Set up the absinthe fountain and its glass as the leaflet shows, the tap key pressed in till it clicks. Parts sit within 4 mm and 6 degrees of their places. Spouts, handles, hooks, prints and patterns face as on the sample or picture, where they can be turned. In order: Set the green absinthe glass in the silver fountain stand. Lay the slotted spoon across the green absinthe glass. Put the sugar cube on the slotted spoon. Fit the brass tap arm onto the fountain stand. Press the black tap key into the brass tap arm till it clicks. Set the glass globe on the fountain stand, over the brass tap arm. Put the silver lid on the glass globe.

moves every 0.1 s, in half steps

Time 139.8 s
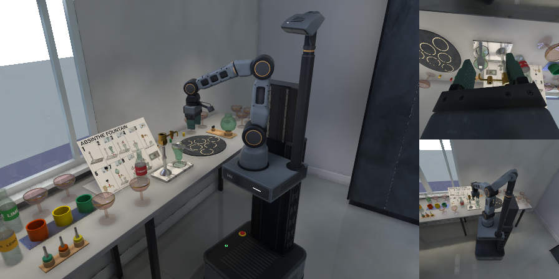C524 R478631586501600501468501405060e558555569

B427495570
R499500502500498500500 B429495570
B433495566
R498500499 B437496561
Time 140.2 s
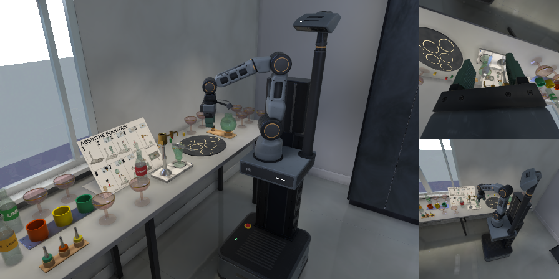C524 R498631592500600501489501401060e579555591

B441496556
B447497550
B455498544
B462498536
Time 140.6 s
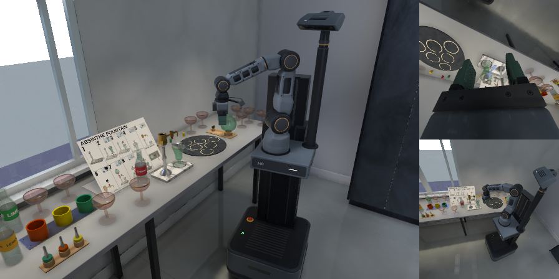C524 R512631599500600501504501400060e592555610

B470498530
R499500502 B477499522
R498500499500502500500 B486499511
R498500499
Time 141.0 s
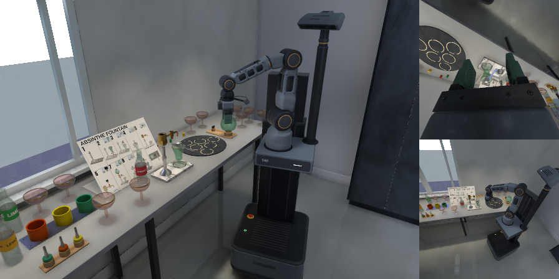C524 R517631603500600501511501401060e597555620

B500499496
B501499485
B500499472
R500500503 B500499460
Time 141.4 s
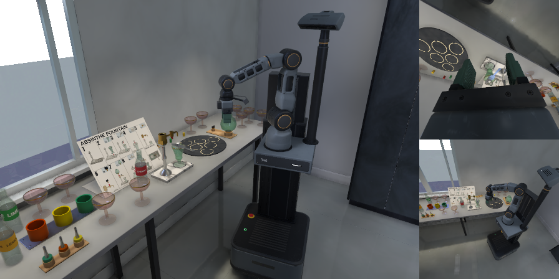C524 R516631606500600501506501400060e596555620

B500499450
R499500502 B500499441
B500499433
B500499426
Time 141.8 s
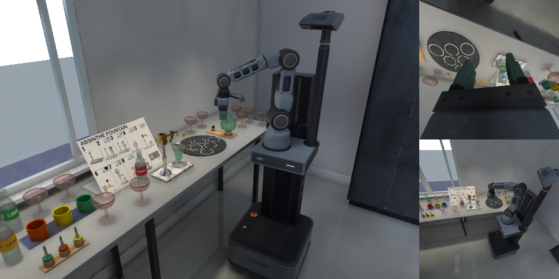C524 R513631620500600501490501401060e594555620

B500499421
B499499419
B499499418
B499499418
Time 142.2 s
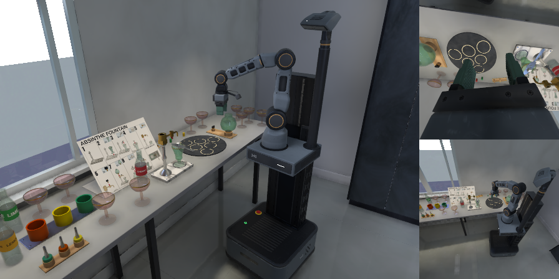C524 R512631640500600501467501406060e591555621

B500499421
B499499425
B499499432
B499499439
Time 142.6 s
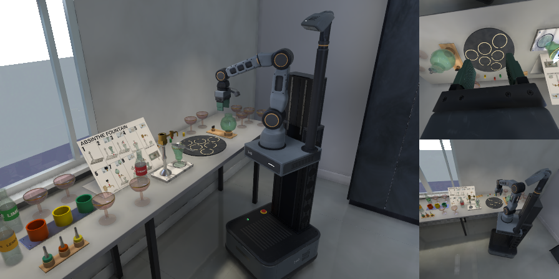C524 R516631658501600500447501415060e589555622

B499499448
B499499459
B499499470
B499499481
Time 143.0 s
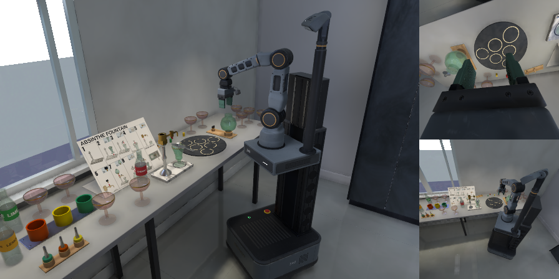C524 R519631668501600500437501423060e587555623

hold
R500500498
hold
hold
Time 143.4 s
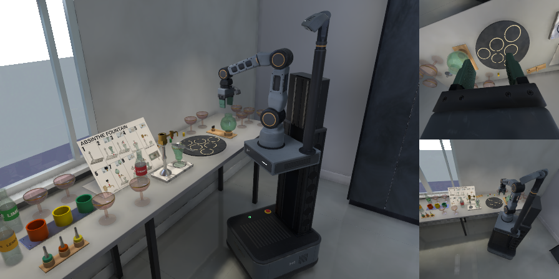C524 R520631669501600500436501423060e587555624

hold
B500500500 E497500
E479500
E450500
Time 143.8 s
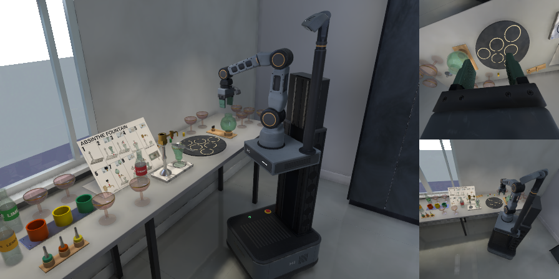C524 R520631669501600500436501423060e588555624

E422500
E409500
E420500
hold
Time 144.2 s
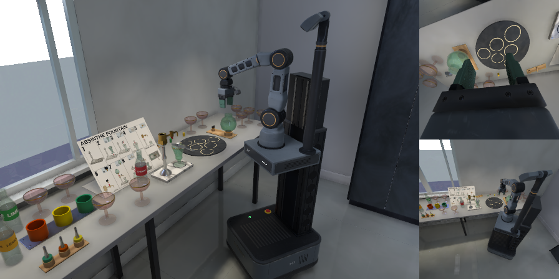C524 R520631669501600500436501423060e588555624

hold
hold
hold
hold
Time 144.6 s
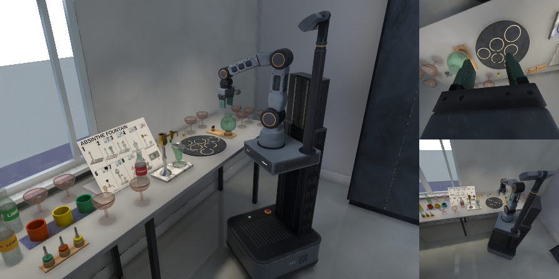C524 R520631669501600500436501423060e587555624

hold
hold
R494508521500488500474
R488518544500474500500
R481528573500458500500
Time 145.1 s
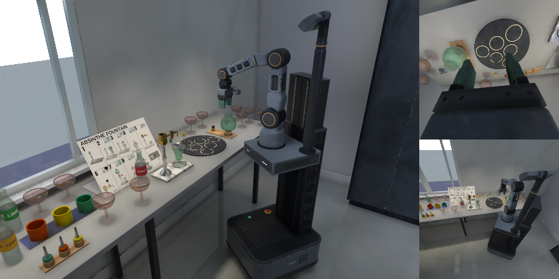C524 R518633675501600500446500416057e584555626

R478534589500446500500
R475540600501440502500
R473542604501438502500
R474542606501438502500
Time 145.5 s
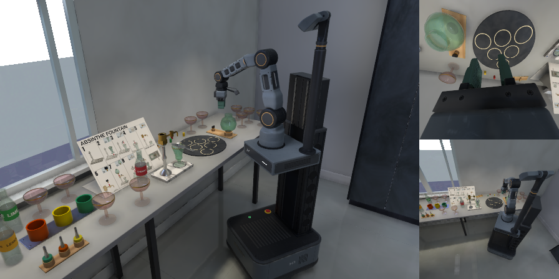C524 R514642695500600500486500401034e570557638

R474542606503438501500
R473548607503438501500
R472552605503438501500
R472560605500438500500
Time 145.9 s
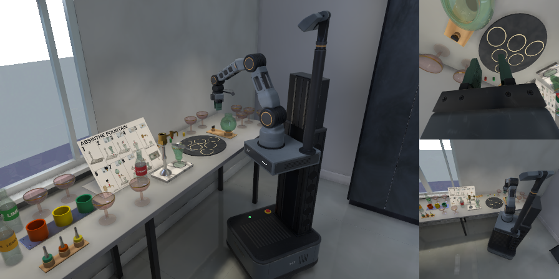C524 R508652717500600500530500405034e558564655

R475566603500438500500
R475572600501440502500
R475574596503442501500
R477572588503448501500
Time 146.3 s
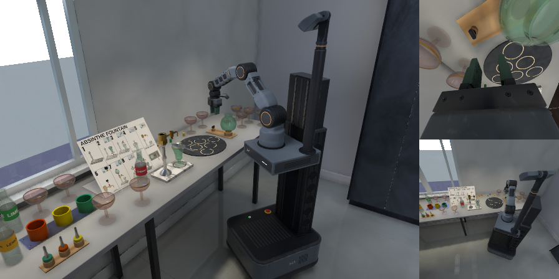C524 R504667738500600499567499425034e549579673

R479566574503456501500
R485550553501468502500
R491532533501480502500
R497516517501490502500
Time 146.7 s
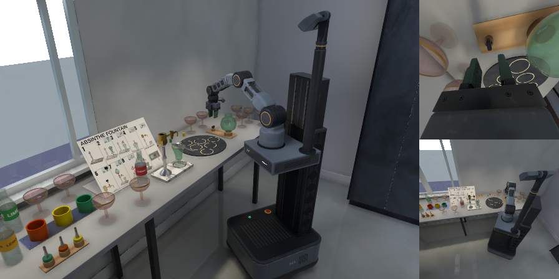C524 R501677748500600499580500441034e545593682

R499504506
hold
hold
R498520497500502500500
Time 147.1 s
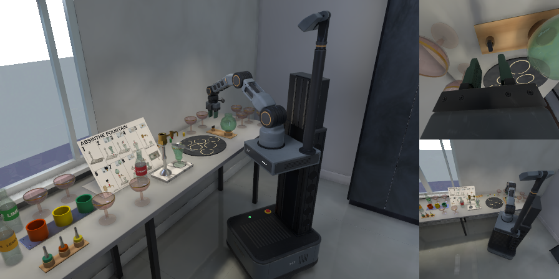C524 R501677748499600500581500441034e545593683

R498540497
R499554496500502500500
R499552496501502502500
R499548496499502503500
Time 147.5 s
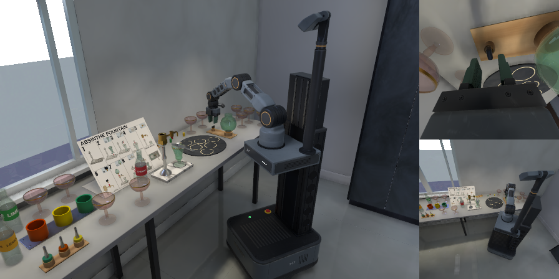C524 R501688747499600500580501440034e543597684

R499542498
R500534500500502500500
R500528500
R500520500
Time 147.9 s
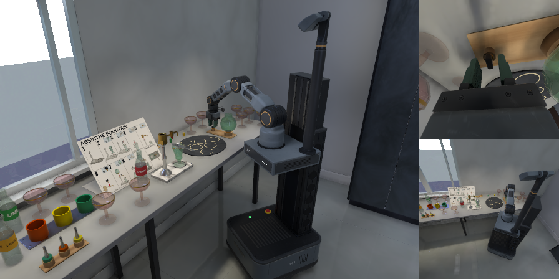C524 R501695747499600500579501439034e542601686

R500514500
R500506500
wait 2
R500500500500500500466
hold
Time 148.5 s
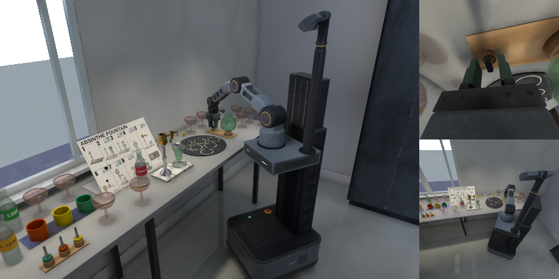C524 R501696747499600500579501439034e542602686

hold
hold
hold
hold
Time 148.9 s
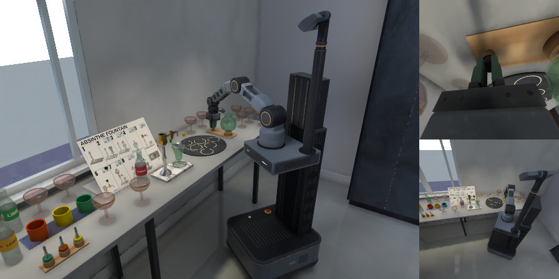C524 R501696747499600500579501439011e542602686

hold
hold
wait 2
R500478500
R498456497
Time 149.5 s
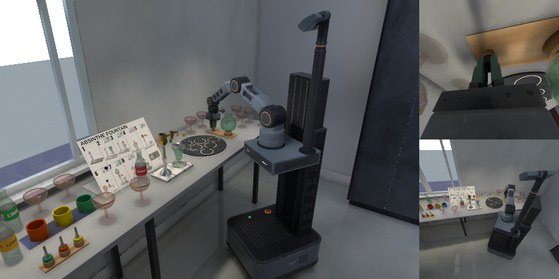C524 R501695747499600500579501439010e542601686

R493440483
R486438461
R475436433500498500500
R465438408
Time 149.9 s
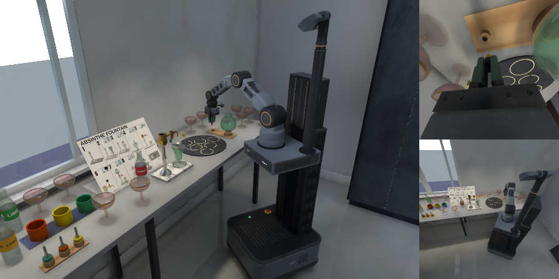C524 R498682739498600500580501439010e543591679

R459440395
R461442394
R461442394497498499500
R461442394
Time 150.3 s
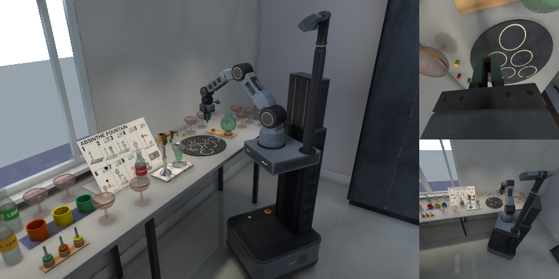C524 R489669718498600500580501440010e543578665

R458442393
R458442393
R458442393
R459442395
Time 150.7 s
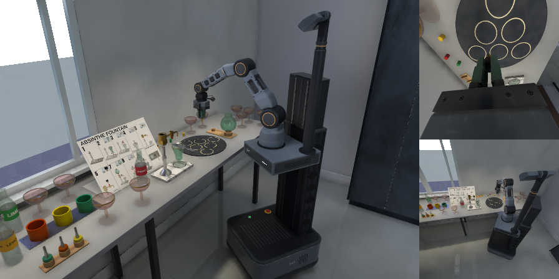C524 R480657696498600500580501440010e545570652

R461442394497498499500
R460442392
R457446392
R457450392
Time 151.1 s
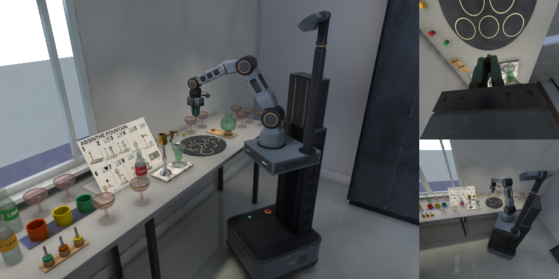C524 R472645674499600499581501441010e546566642

R457454389500498500500
R456458387
R455466386
R455474386497498499500
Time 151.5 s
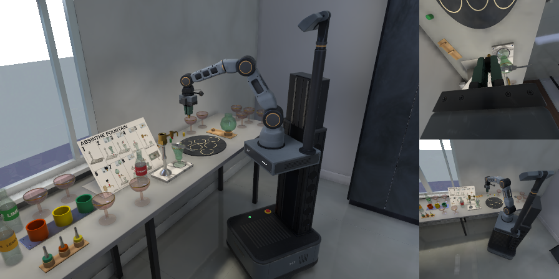C524 R463637650499600500581501442010e544565634

R455480386
R456484383
R455492381
R454496384
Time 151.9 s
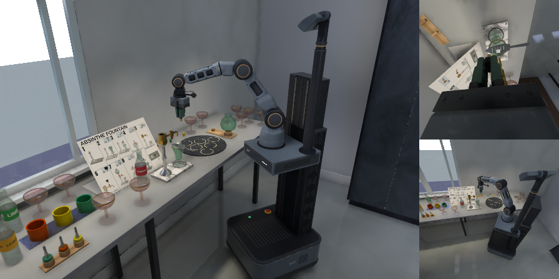C524 R453633626499600499582500442010e538569626

R458502393
R463506409498498501500
R473506431
R483504456
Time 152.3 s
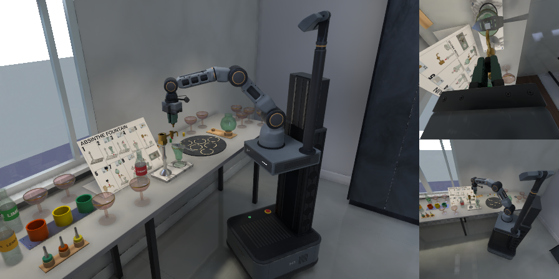C524 R445634606499600499582500443010e530576619

R491502479
hold
R500500500
hold
R500500500
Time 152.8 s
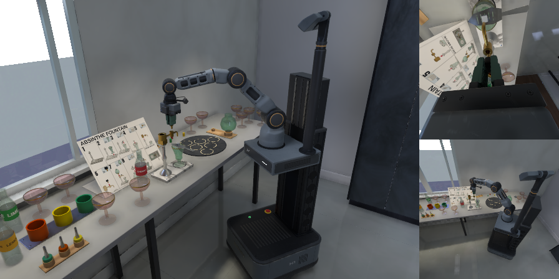C524 R444634603498600498582500443010e529577617

R498504501502500499500
R497508502
R496512501
R496510501
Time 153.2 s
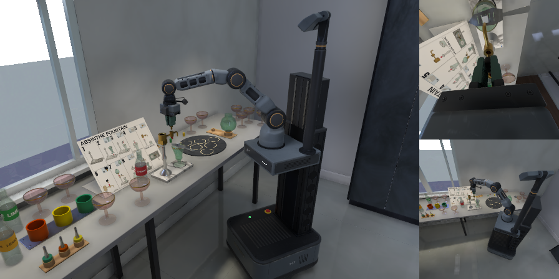C524 R444636604499600499582500443010e528578617

R498510501
R500512500502498499500
R500512500
R499512498500500500500
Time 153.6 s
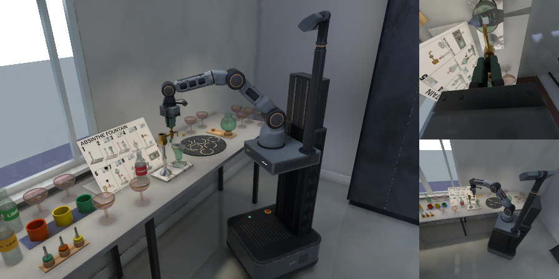C524 R444638604500600500583500444010e527578617

R500512500
R501512502
R500512500
R500512500
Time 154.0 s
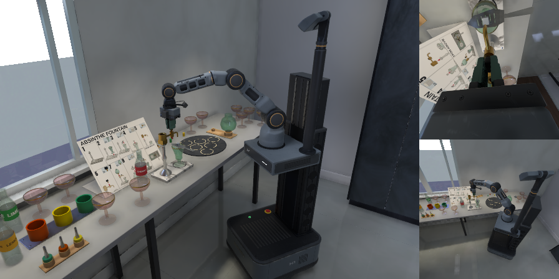C524 R444640604499600499582500443010e527579617

R498514501
R498512501
R498516501
R498518501
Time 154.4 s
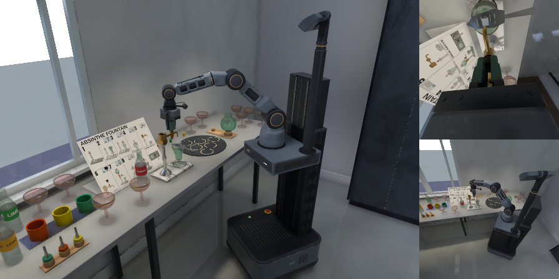C524 R444642604499600499582500443010e527579617

R498518501
R498518501
R497502499
hold
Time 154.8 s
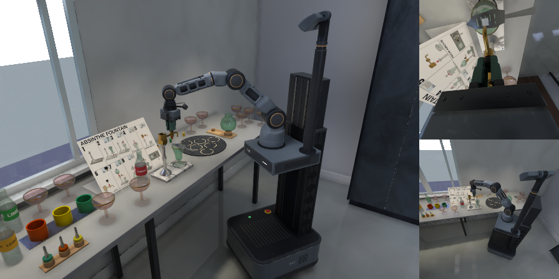C524 R444643604499600499582500443010e527579617

hold
R500502500
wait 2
R500502500500500500524
hold
